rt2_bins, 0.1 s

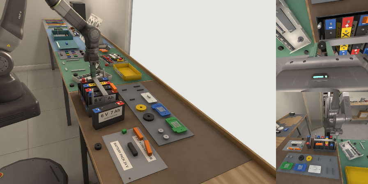R 480 -93 975, 0 0 -100, -28 -96 0, 27. Base. Camera -27 -1010 1433, 60 64 -48, 75 -66 8

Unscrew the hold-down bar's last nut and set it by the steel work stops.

0 128 128 128 128 128 128 170 128 128 128
